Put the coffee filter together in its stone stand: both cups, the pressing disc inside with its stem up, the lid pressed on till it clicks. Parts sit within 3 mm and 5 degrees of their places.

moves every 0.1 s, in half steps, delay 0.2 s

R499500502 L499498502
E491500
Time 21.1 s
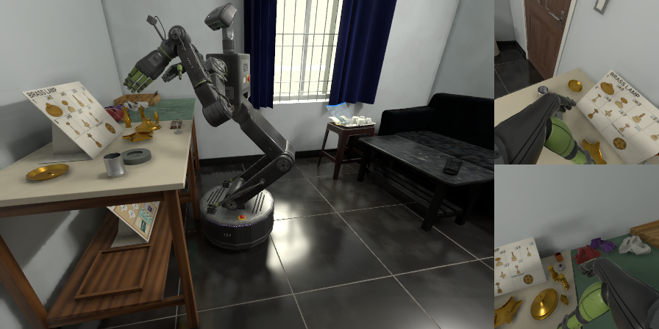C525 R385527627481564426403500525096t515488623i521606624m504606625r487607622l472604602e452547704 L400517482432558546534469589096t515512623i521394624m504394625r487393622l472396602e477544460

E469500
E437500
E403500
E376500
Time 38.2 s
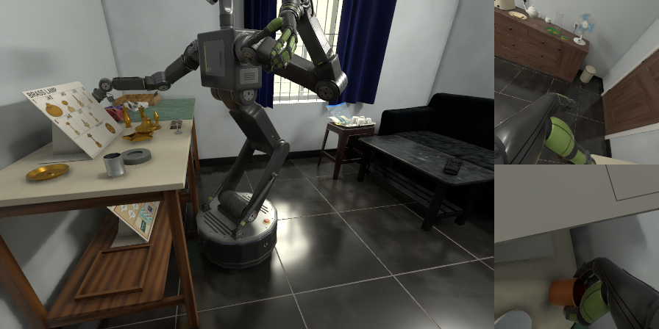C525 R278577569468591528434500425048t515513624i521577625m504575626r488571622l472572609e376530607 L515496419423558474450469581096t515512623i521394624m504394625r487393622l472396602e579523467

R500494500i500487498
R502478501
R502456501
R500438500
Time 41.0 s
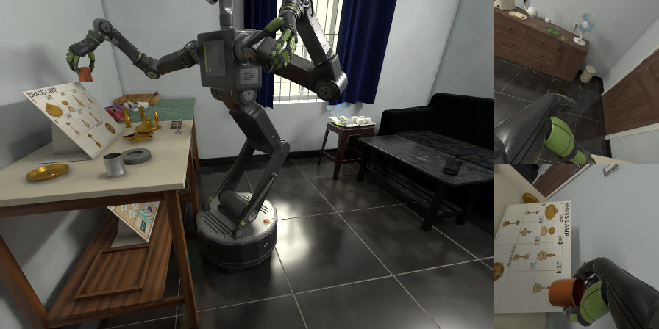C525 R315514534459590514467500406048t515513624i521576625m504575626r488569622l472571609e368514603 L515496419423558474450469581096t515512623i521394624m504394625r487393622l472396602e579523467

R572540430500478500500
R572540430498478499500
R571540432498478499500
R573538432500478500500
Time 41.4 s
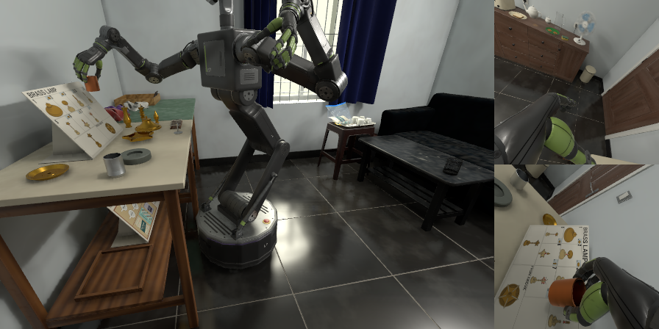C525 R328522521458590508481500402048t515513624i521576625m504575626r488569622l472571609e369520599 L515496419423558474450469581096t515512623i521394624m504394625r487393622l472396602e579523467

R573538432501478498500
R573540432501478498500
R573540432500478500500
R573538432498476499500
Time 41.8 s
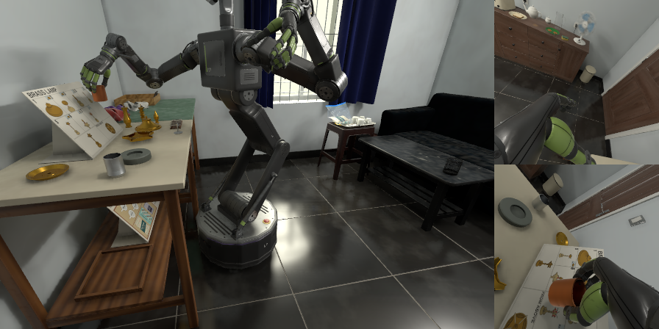C525 R346532503458591501499501400048t515513624i521576625m504575626r488569622l472571609e370526591 L515496419423558474450469581096t515512623i521394624m504394625r487393622l472396602e579523467

R573538432498476499500
R572538434500478500500
R572538434500478500500
R572536434498478499500
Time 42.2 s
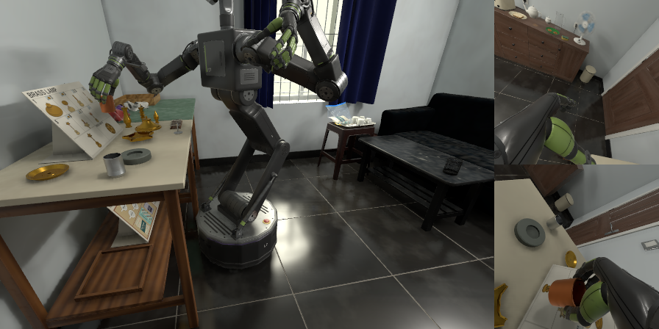C525 R360540490458591494514500401048t515513624i521576625m504575626r488569622l472571609e373532581 L515496419423558474450469581096t515512623i521394624m504394625r487393622l472396602e579523467

R572536434498478499500
R573536432500478500500
R573538432500478500500
R571540436498478499500
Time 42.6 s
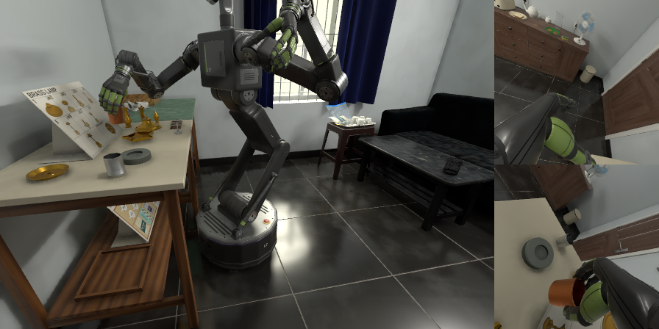C525 R378549473460591487532501405048t515513624i521576625m504575626r488569622l472571609e377537569 L515496419423558474450469581096t515512623i521394624m504394625r487393622l472396602e579523467

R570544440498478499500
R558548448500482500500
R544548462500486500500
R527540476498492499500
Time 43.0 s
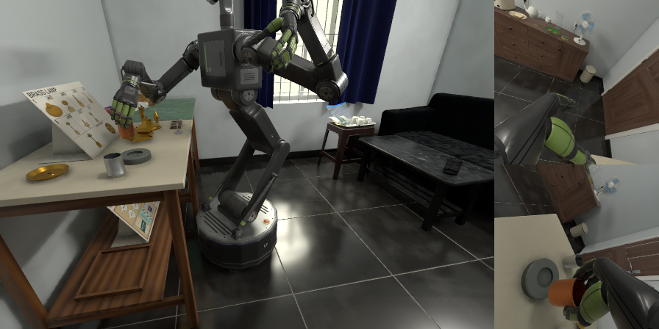C525 R391559460462591482545501411048t515513624i521576625m504575626r488569622l472571609e383541558 L515496419423558474450469581096t515512623i521394624m504394625r487393622l472396602e579522467

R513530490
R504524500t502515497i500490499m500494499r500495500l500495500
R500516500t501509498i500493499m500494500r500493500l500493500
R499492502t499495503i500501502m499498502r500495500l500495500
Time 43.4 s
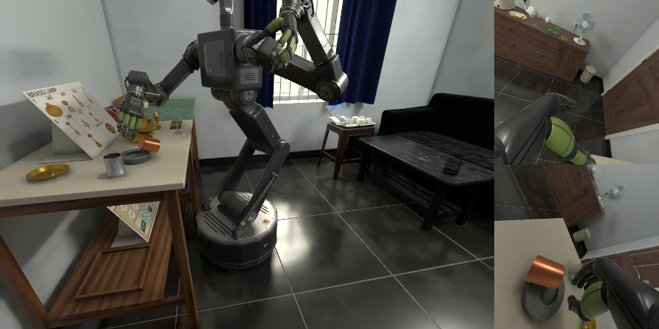C525 R394565457463591480547500412016t516533621i521563623m505566624r488568622l472570609e386544557 L515496419423558474450469581096t515512623i521394624m504394625r487393622l472396602e579522467

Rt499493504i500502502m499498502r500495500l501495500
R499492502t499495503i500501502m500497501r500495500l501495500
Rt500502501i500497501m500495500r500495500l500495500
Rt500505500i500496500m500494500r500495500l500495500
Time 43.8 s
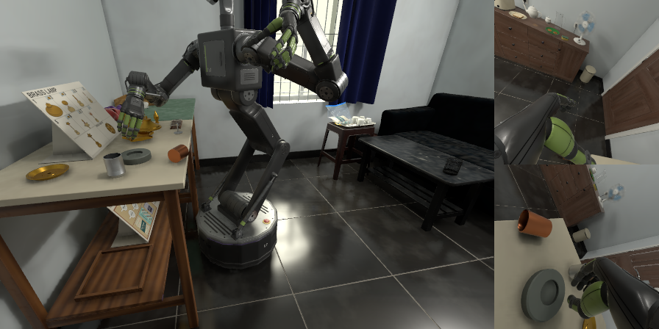C525 R394565457463591480547500412017t515530624i521562625m504562626r488560622l473562609e386544557 L515496419423558474450469581096t515512623i521394624m504394625r487393622l472396602e579522467

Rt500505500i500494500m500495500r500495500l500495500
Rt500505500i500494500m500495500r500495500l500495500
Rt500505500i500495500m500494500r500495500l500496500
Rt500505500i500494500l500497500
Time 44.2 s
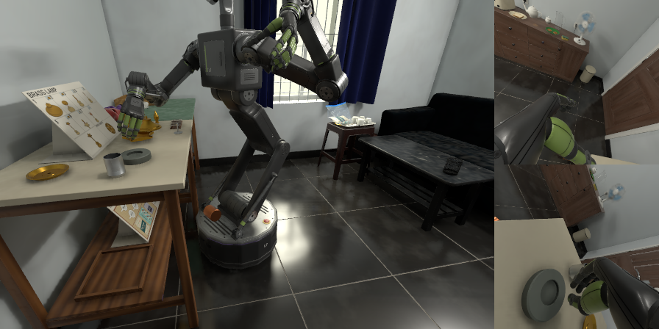C525 R394565457463591480547500412005t515536624i521556626m504555626r488554622l472556609e386544557 L515496419423558474450469581096t515512623i521394624m504394625r487393622l472396602e579522467

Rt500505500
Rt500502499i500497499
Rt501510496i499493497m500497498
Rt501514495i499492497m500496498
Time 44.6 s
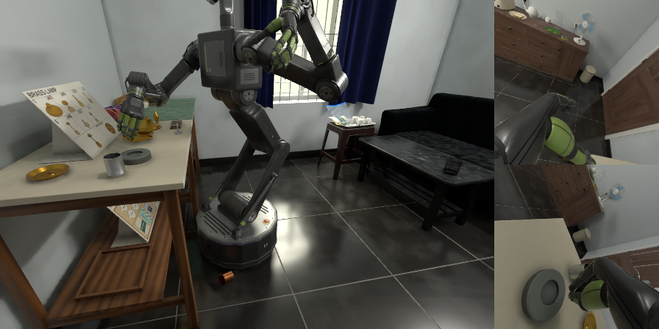C525 R394565457463591480547500412000t515540625i521552626m504551626r488551622l472553609e386544557 L515496419423558474450469581096t515512623i521394624m504394625r487393622l472396602e579522467

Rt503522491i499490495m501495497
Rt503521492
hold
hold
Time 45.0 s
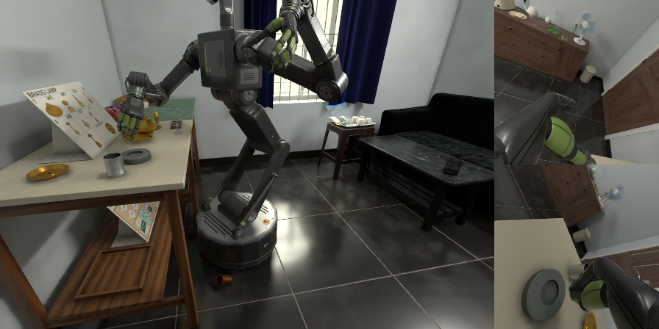C525 R394565457463591480547500412000t514542624i520549625m504549624r488551622l472553609e386544557 L515496419423558474450469581096t515512623i521394624m504394625r487393622l472396602e579522467

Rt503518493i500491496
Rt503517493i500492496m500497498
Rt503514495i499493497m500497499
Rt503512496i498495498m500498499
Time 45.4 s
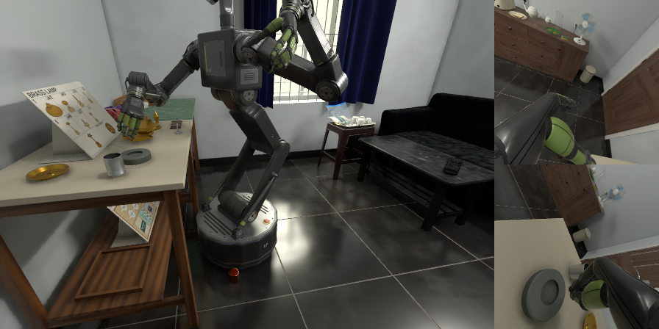C525 R394565457463591480547500412000t514542624i522548625m505549624r488551622l472553609e386544557 L515496419423558474450469581096t515512623i521394624m504394625r487393622l472396602e579522467

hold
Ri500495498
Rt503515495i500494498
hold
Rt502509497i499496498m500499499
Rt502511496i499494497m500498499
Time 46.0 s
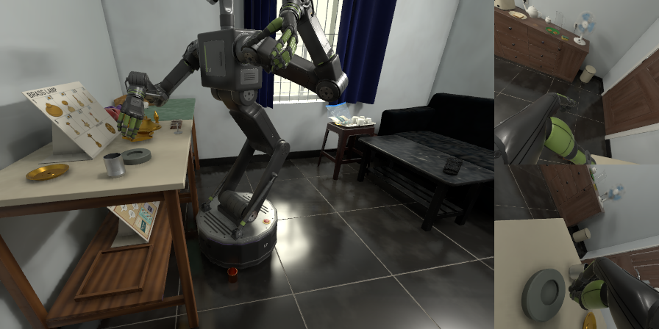C525 R394565457463591480547500412000t514543624i521550626m504550625r488551622l472553609e386544557 L515496419423558474450469581096t515512623i521394624m504394625r487393622l472396602e579522467

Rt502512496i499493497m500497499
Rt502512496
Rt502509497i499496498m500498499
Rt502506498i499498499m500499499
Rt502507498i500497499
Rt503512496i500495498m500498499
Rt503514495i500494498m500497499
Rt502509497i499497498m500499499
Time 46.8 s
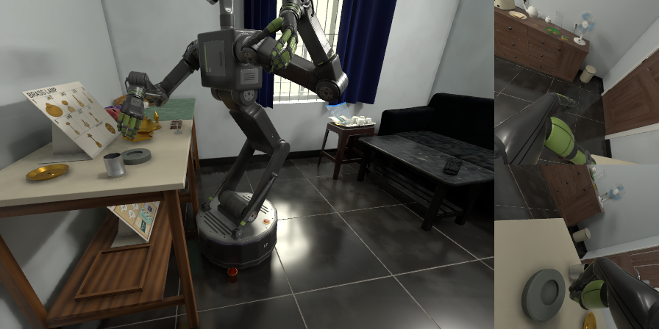C525 R394565457463591480547500412000t514542624i521550625m504550625r488551622l472553609e386544557 L515496419423558474450469581096t515512623i521394624m504394625r487393622l472396602e579522467

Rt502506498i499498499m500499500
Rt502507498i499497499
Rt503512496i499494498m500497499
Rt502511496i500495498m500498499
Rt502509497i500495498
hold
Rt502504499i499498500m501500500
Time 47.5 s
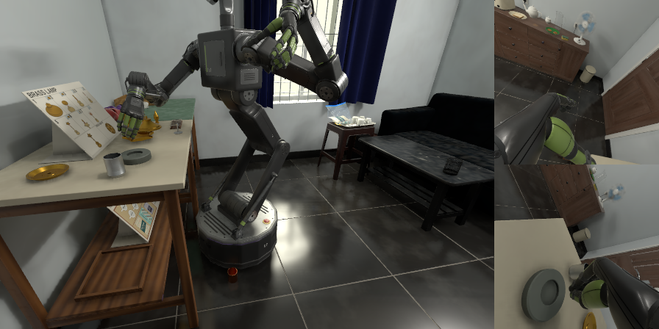C525 R394565457463591480547500412000t514543624i521550625m504550625r488551622l472553609e386544557 L515496419423558474450469581096t515512623i521394624m504394625r487393622l472396602e579522467

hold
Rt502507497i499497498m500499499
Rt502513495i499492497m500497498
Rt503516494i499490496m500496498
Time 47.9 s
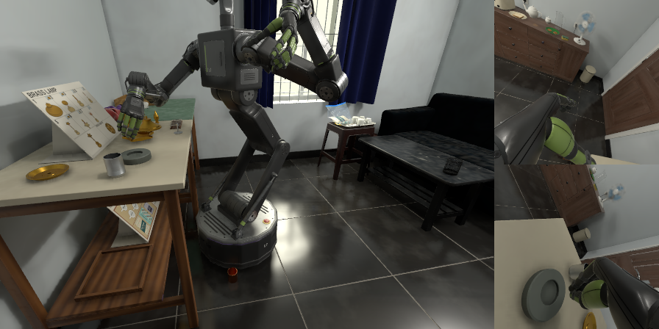C525 R394565457463591480547500412000t514542624i521551626m504550625r488551622l472553609e386544557 L515496419423558474450469581096t515512623i521394624m504394625r487393622l472396602e579522467

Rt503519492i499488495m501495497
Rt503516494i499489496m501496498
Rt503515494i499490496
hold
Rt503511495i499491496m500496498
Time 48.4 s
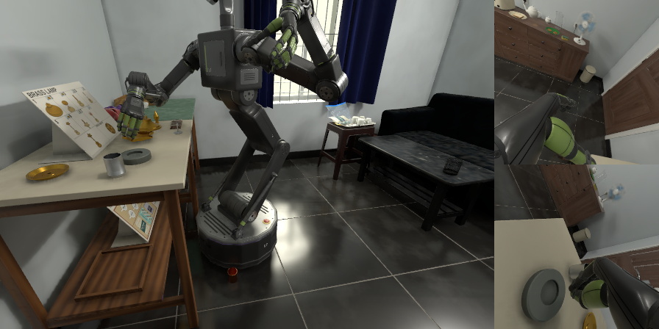C525 R394565457463591480547500412000t514545623i521551626m504550625r488551622l472553609e386544557 L515496419423558474450469581096t515512623i521394624m504394625r487393622l472396602e579522467

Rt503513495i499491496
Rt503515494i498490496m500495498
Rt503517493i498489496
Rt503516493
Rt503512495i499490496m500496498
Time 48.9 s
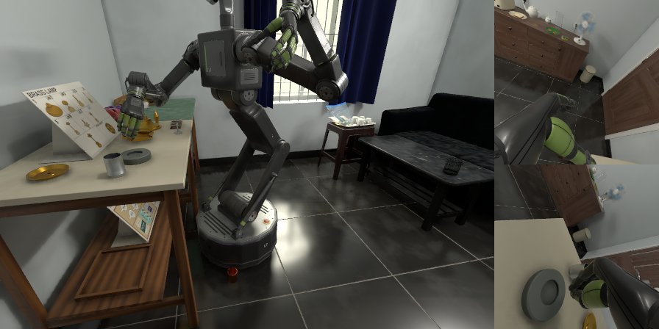C525 R394565457463591480547500412000t514546623i521552626m504550625r488551622l472553609e386544557 L515496419423558474450469581096t515512623i521394624m504394625r487393622l472396602e579522467

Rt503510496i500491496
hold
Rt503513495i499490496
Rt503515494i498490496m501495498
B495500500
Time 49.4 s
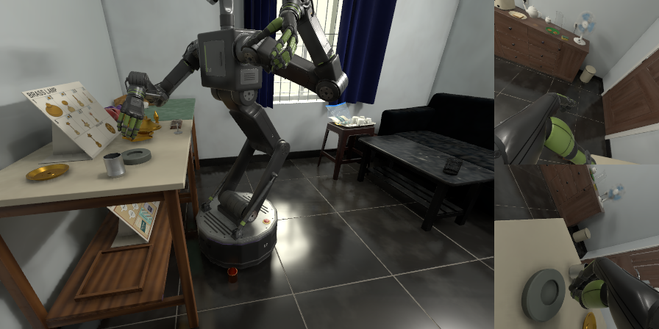C525 R394565457463591480547500412000t514545623i522551626m504550625r488551622l472553609e386544557 L515496419423558474450469581096t515512623i521394624m504394625r487393622l472396602e579522467

Rt503514495 B482500500
Rt503513495m500496498 B467501500
Rt503512495i499490496 B455502501
Rt503510496i499491497 B450502501
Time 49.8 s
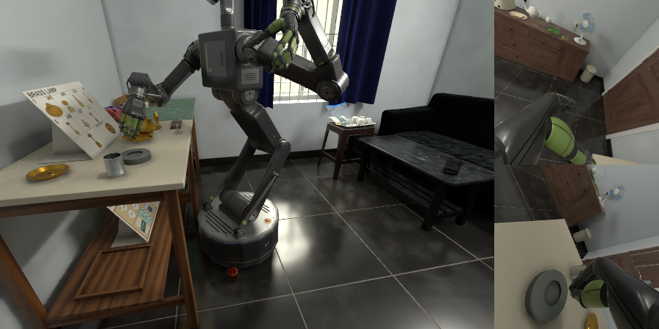C525 R398566461464591481547500412000t514546623i521552626m504550626r488551622l472553609e391544562 L519496422423558475450469581096t515512623i521394624m504394625r487393622l472396602e585523471

B451501501
B457501501
Rt502508497i499492497m501497498 B470501501
Ri499493497 B486500500
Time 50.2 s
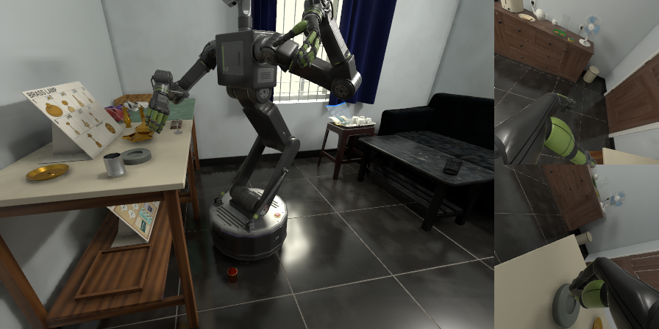C525 R416564476463591480548500412000t514545623i521552626m504550625r488551622l472553609e407544574 L538495438422557474450469581096t515512623i521394624m504394625r487393622l472396602e601522485

Ri499492497 B498501503
Rt503512495i499491496m500496498 B501504510
Rt503514494i499490496 B500508519
B498512528
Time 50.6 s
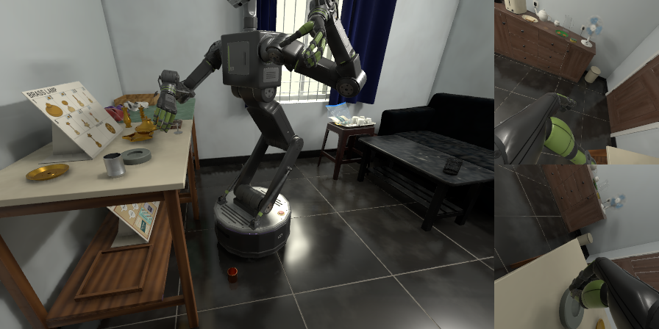C525 R419565475464591480549500413000t514545623i521552626m504550625r488551622l472553609e410543575 L540496439423558473449469580096t515512623i521394624m504394625r487393622l472396602e605522487

Rt503514494i499489496m500495498 B497515537
B496518544
Rt503512495i498490496m501496498 B496521551
Rt502509496i498492496m501497498 B495524558
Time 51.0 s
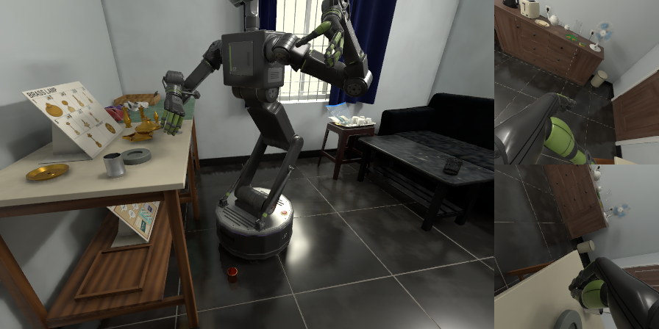C525 R435565463466591476558500418000t514546623i522551626m503550625r488551622l472553609e415544561 L560496439426558465440469574096t515512623i521394624m504394625r487393622l472396602e618523495

B495526565
Rt503514495i499490496m500495498 B494528570
Rt503517493i498488495m501495497 B494530574
B493532577
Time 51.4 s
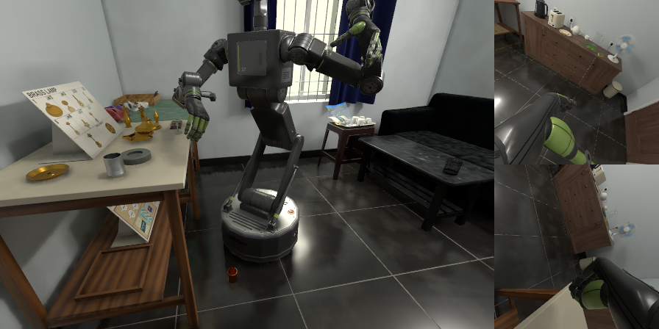C525 R465565444471591470572500431000t514546623i522552625m504550625r488551622l472553609e427544537 L592496444434558452428469562096t515512623i521394624m504394625r487393622l472396602e639523510

Rt503512495i499490496m501496498 B493533580
Rt504514493i500488495m500494497 B492533583
Rt504515493 B492533583
Rt503514494 B493534583
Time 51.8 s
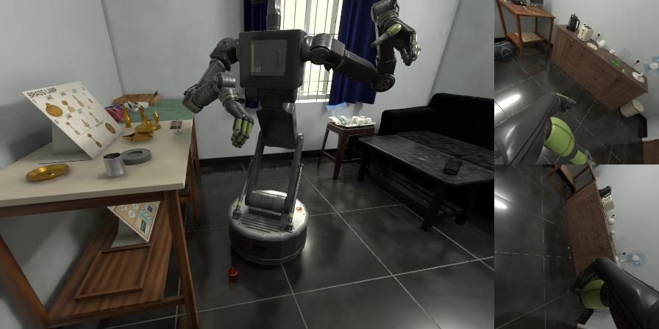C525 R513565428480591463588500452000t514547623i522552626m504551625r488551622l472553609e449544510 L636496463449558436414469540096t515512623i521394624m504394625r487393622l472396602e660523535

Rt503515493i497488495 B493533581
B493532580
B493531576
Rt504514494 B494529572
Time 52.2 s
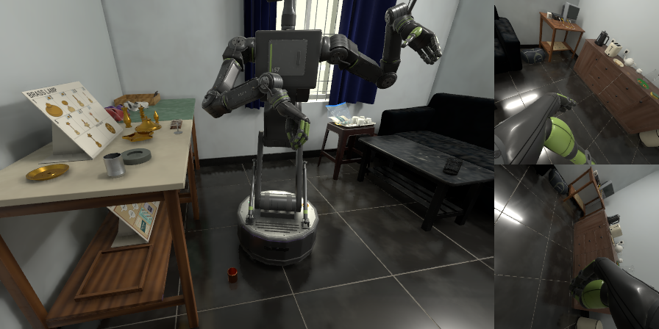C525 R559565426489591459597500475000t513548622i521552626m504551625r488551622l472553609e476544489 L669496489466558426407469518096t515512623i521394624m504394625r487393622l472396602e676522565

B494527568
B495525563
Ri499488495 B496523556
B496520548
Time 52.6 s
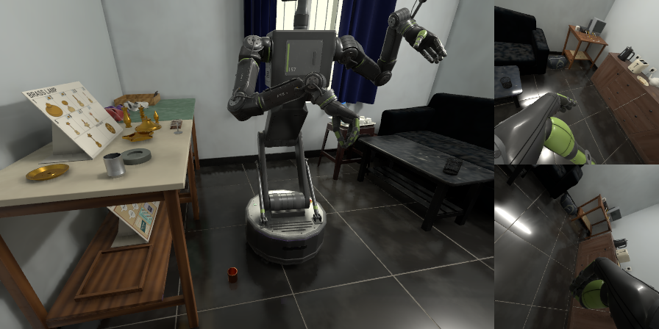C525 R592565431497591458600500493000t513547622i521552626m504551625r488551622l472553609e503544478 L689496512480558421405469501096t515512623i521394624m504394625r487393622l472396602e683522592

B497517541
B498514533
B498510526
B499506516
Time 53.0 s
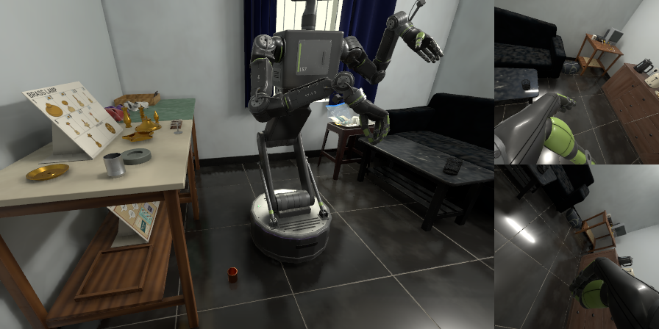C525 R615565438502591458600500505000t513547622i521552626m504551625r488551622l472553609e521544473 L701496531490558419406469489096t515512623i521394624m504394625r487393622l472396602e685522610

B500503507
hold
hold
hold
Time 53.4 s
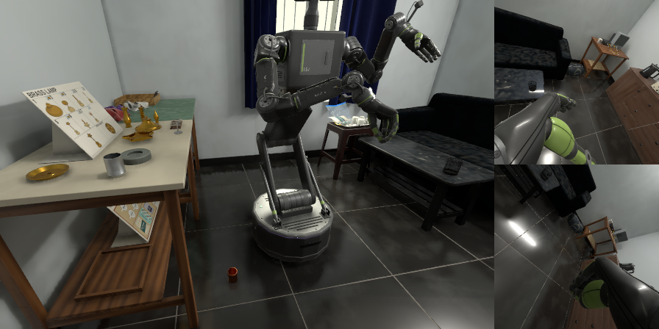C525 R620565440504591458600500508000t513547622i521552626m504551625r488551622l472553609e525544472 L703496536493558419406469486096t515512623i521394624m504394625r487393622l472396602e685522614

hold
hold
hold
hold
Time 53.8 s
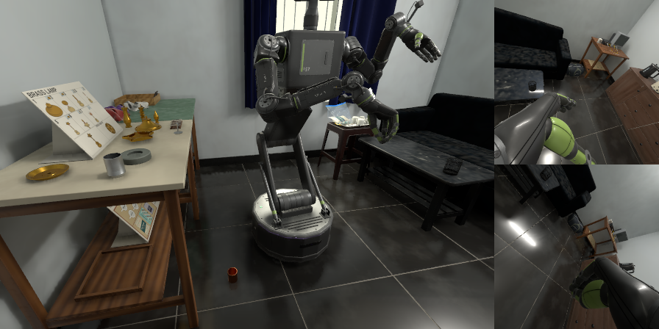C525 R620565440504591458600500508000t513547622i521552626m504551625r488551622l472553609e525544472 L703496536493558419406469486096t515512623i521394624m504394625r487393622l472396602e685522614

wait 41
R482510502500508500500t504514494
R464524507500516500500t503502499i500498499m500504500r499509502l498508502
R442542511500526500500t502476503i501521502m499525503r499523502l497521503
R428550514500532500500t501458503i502536500m500536502r500533501l500537499
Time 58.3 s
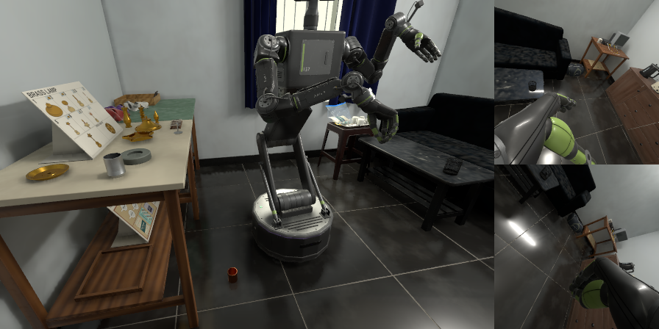C525 R616567441501591458600500503000t513547623i521553626m504551625r487552622l472554610e522546474 L703496536493558419406469486096t515512623i521394624m504394625r487393622l472396602e685522614

R420558516500536500500t501462502i500533500m501534499r501532498l502531496
R418558516500536500500t500473499i499520498l502518496
R416560516500538500500i499509498m501509498r500510498l502508497
R416560514500538500500l501503499
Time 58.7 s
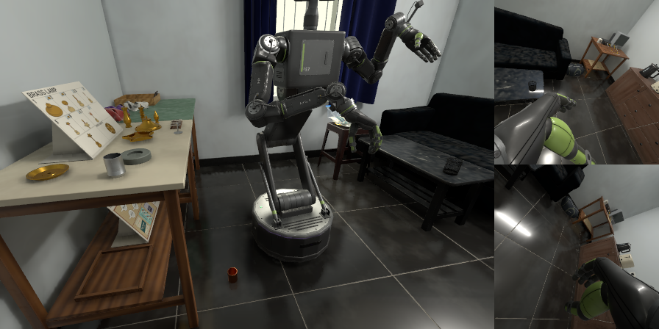C525 R602578444492591459598500481062t515510626i522586627m504587626r487587623l471589609e510553485 L703496536493558419406469486096t515512623i521394624m504394625r487393622l472396602e685522614

R416560514500538500500
R414560516500538502500i500501500
R414562516500536502500
R414560516500536502500
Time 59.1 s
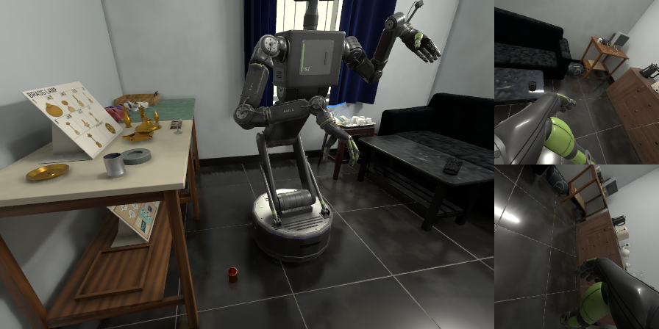C525 R584591447481591463589499454076t515501625i521592625m504592625r487593622l472594607e498558498 L703496536493558419406469486096t515512623i521394624m504394625r487393622l472396602e685523614

R412560516500536500500
R412560518498536500500
R412558518500536502500
R412558518500536502500
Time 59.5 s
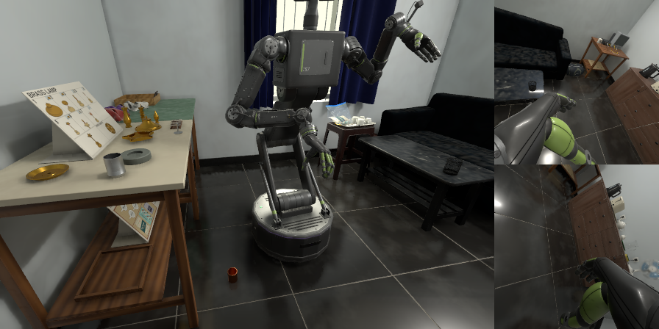C525 R562606452471591470571499430076t515501625i521592625m504592625r487593622l472594607e488560512 L703496536493558419406469486096t515512623i521394624m504394625r487393622l472396602e685523614

R410558518500536502500
R412558520500534500500
R410556520500534500500e477492543
R410556520500536500500e481492538
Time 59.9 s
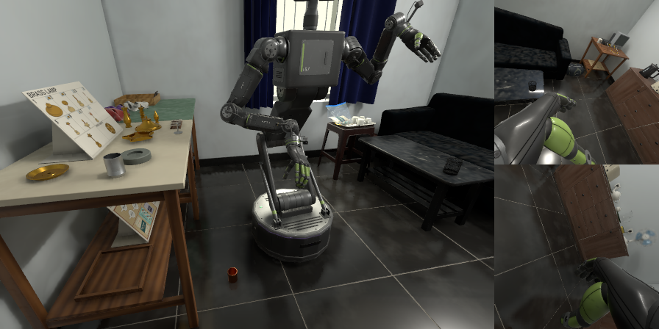C525 R546616456464591478553500415076t515501625i521592625m504592625r487593622l472594607e483559524 L703496536493558419406469486096t515512623i521394624m504394625r487393622l472396602e685523614

R410556520500536502500e487494536
R411556522500534502500e491494536
R413554522500534500500e493496532
R413554522500534500500e497498530
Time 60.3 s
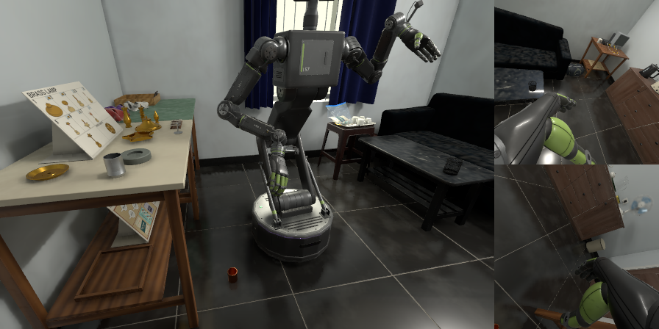C525 R526629461460591488529500404076t515501625i521592625m504592625r487593622l472594607e479557532 L703496536493558419406469486096t515512623i521394624m504394625r487393622l472396602e685523614

R411554524500534502500e501498526
R411552526500536502500e503498522
R411552526500536500500
R413552526500534500500
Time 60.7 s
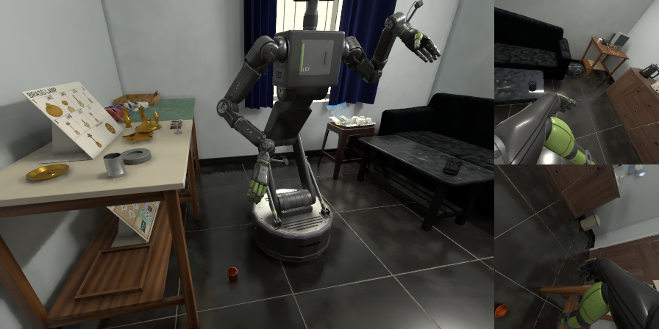C525 R507640467458591498503500400076t515501625i521592625m504592625r487593622l472594607e479556537 L703495536493558419406469486096t515512623i521394624m504394625r487393622l472396602e684522614

R425544522500528500500
R436538520500524500500
R454530515500518500500
R472520509500512500500
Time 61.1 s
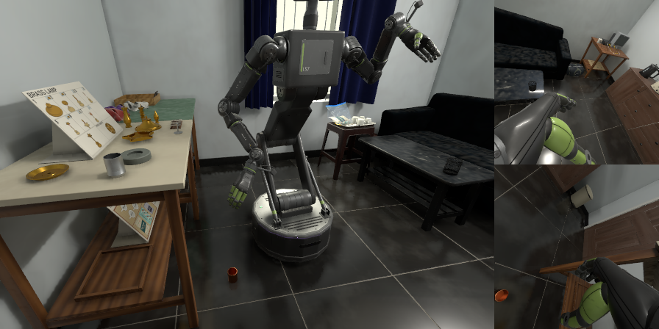C525 R489651473459591508480500402076t515501625i521592625m504592625r487593622l472594607e480557540 L703496536493558419406469486096t515512623i521394624m504394625r487393622l472396602e684523614

R482514502500508502500
R490510500
R496506500
hold
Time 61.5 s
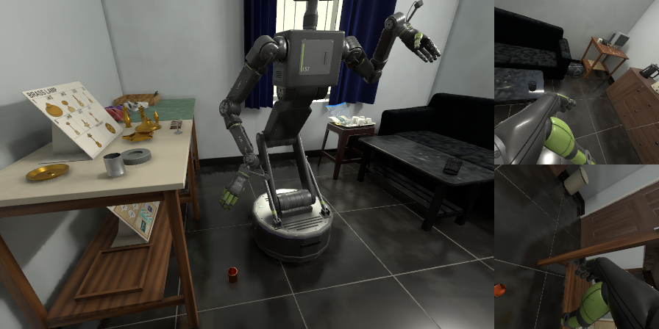C525 R483655475459591512471500404076t515501625i521592625m504592625r487593622l472594607e482558540 L703496536493558419406469486096t515512623i521394624m504394625r487393622l472396602e684522614

hold
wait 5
R498500498
hold
hold
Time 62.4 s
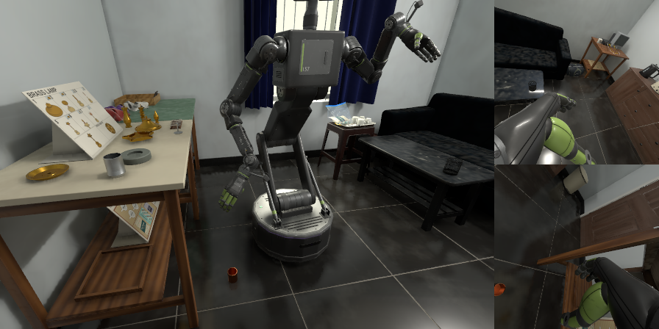C525 R483656475459591512471499404076t515501625i521592625m504592625r487593622l472594607e482558540 L703496536493558419406469486096t515512623i521394624m504394625r487393622l472396602e684522614

R500500498
hold
R500504498 L500502498
R500510500e496508498 L500508498e502510500
R500516500e494516498 L498514496e502516498
R500522498e496524500 L498522496e504522498
